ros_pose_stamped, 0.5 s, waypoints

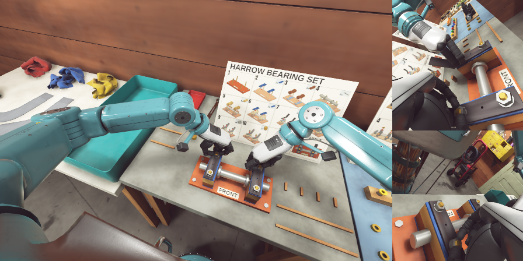R 444 -62 81, 1 -1 -100, -53 85 -1, 5, tips 17 32 106, 18 60 108, 7 44 72. L 445 79 81, 0 0 -100, -41 91 0, 4, tips 19 -33 106, 19 -61 108, 7 -44 72. Base. Camera 126 28 565, 61 24 -75, 36 -93 0
right_pose: {position: {x: 0.4436, y: -0.0618, z: 0.0810}, orientation: {x: -0.277, y: 0.961, z: -0.006, w: 0.002}}
right_gripper: {position: 0.0046}
right_thumb: {thumb_x: 0.0166, thumb_y: 0.0325, thumb_z: 0.1060}
right_index: {index_x: 0.0181, index_y: 0.0604, index_z: 0.1075}
right_middle: {middle_x: 0.0066, middle_y: 0.0438, middle_z: 0.0719}
left_pose: {position: {x: 0.4450, y: 0.0789, z: 0.0813}, orientation: {x: 0.208, y: -0.978, z: -0.001, w: 0.001}}
left_gripper: {position: 0.0041}
left_thumb: {thumb_x: 0.0191, thumb_y: -0.0332, thumb_z: 0.1057}
left_index: {index_x: 0.0193, index_y: -0.0610, index_z: 0.1080}
left_middle: {middle_x: 0.0065, middle_y: -0.0438, middle_z: 0.0720}
base: {forward: 0.0000, left: 0.0000, turn_left: 0.000}

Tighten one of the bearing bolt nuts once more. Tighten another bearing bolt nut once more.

right_pose: {position: {x: 0.4443, y: -0.0630, z: 0.0810}, orientation: {x: -0.112, y: 0.994, z: -0.004, w: 0.001}}
right_gripper: {position: 0.0000}
right_thumb: {thumb_x: 0.0211, thumb_y: 0.0576, thumb_z: 0.0911}
right_index: {index_x: 0.0231, index_y: 0.0373, index_z: 0.0915}
right_middle: {middle_x: 0.0066, middle_y: 0.0438, middle_z: 0.0663}
left_pose: {position: {x: 0.4444, y: 0.0769, z: 0.0812}, orientation: {x: 0.045, y: -0.999, z: -0.001, w: 0.000}}
left_gripper: {position: 0.0000}
left_thumb: {thumb_x: 0.0203, thumb_y: -0.0573, thumb_z: 0.0908}
left_index: {index_x: 0.0234, index_y: -0.0371, index_z: 0.0912}
left_middle: {middle_x: 0.0066, middle_y: -0.0438, middle_z: 0.0669}
base: {forward: 0.0000, left: -0.0001, turn_left: -0.001}
